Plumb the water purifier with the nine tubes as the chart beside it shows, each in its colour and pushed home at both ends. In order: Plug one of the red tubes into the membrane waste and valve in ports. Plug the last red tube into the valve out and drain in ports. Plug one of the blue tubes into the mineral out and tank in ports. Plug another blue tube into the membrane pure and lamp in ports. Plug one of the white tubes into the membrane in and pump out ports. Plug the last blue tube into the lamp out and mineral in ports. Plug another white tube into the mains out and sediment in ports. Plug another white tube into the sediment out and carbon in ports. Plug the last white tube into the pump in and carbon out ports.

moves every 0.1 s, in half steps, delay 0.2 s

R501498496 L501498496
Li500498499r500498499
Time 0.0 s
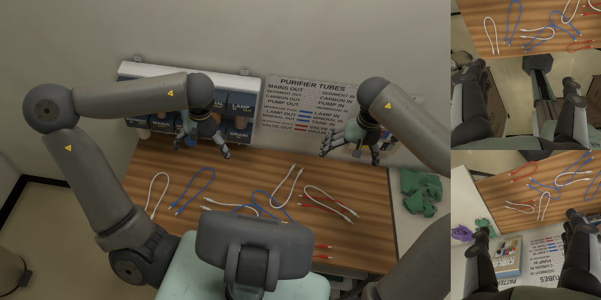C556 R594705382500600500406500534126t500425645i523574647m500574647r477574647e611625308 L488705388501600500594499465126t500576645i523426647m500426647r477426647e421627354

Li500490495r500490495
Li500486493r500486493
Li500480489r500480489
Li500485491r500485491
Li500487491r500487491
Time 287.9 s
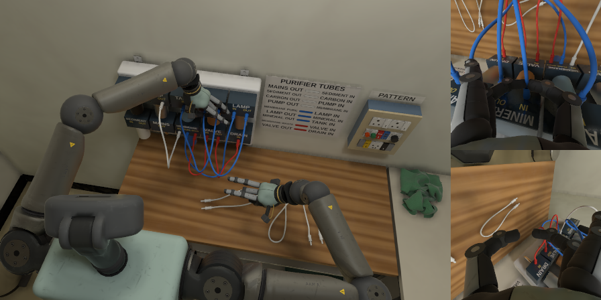C556 R524771379433570525430430511018t500481629i523602629m500517630r477603629e588715288 L487738446525597504405523522000t500512629i523416643m500494630r477422645e414668387

hold
L500490529
L498496512
L495500495e478484497
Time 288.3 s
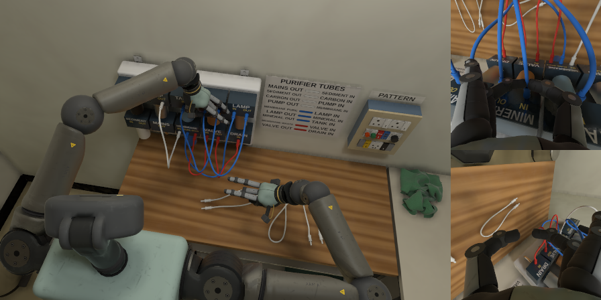C556 R524771379433570525430429511018t500481629i523602629m500517630r477603629e588715288 L487738446525597504405523522000t500512629i523416643m500494631r477422645e415668387

L496502491
hold
hold
hold
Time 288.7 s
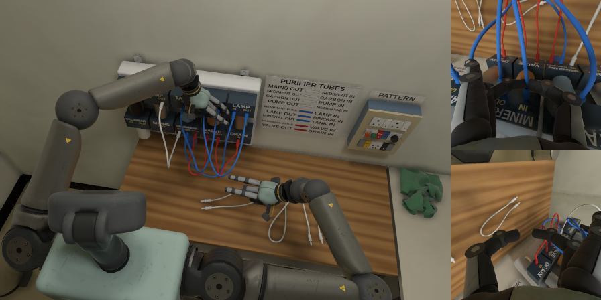C556 R524772381433570525430429511018t500481629i523602629m500517630r477603629e588715288 L487738445525597505405524522000t500511629i523416643m500494630r477422645e411665387

hold
hold
Lt500481486i500494496m500528477r500498499
Lt500490492i500493495m500515488r500490495
Lt500500499i500487490m500498498r500482490
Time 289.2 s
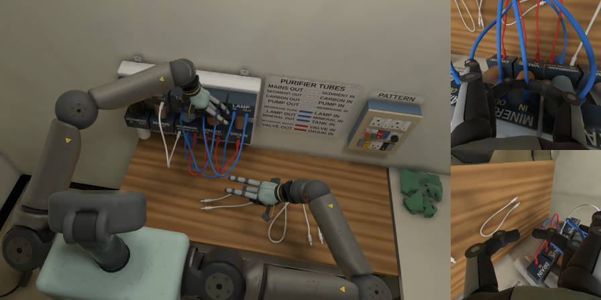C556 R524771380433570525430429511018t500481629i523602629m500517630r477603629e588715287 L487738445525597505405524522000t500511629i523416643m500494630r477422645e411665387

Lt500504500m500492500r500483489
Lt500505500m500492500r500487491
Li500493495m500493500r500491493
Lm500497500
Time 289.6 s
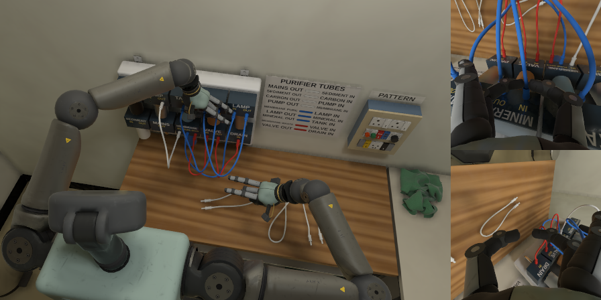C556 R524771380433570525430429511018t500481629i523602629m500517630r477603629e588715287 L487738445525597505405524522007t500514629i523409638m500489630r477405635e411665387

Lt500501500i500495496m500500501
R498502500502496498500 L495492497t500502500i500496496m500499500
R498508500505488497500 L491480494i500496497
R500516500507478495500 L486466489
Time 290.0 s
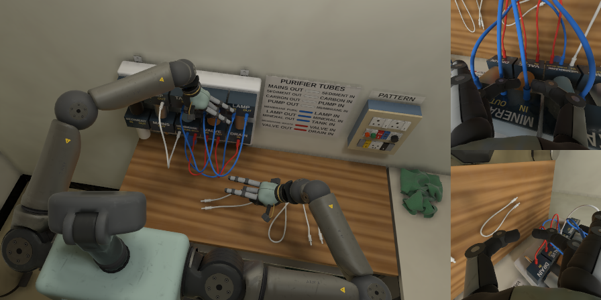C556 R524772380433570525430429511018t500481629i523602629m500517630r477603629e588715287 L487738445525597505405524522014t500517629i523403634m500485631r477398629e411665387

R500522500510470492500 L482456486i500497497m500499500
R500524502512466492500 L483450484i500496496
R500526502512466492500e502482549 L481452482
R500526502512468490500e503490546 L479452481i500494495
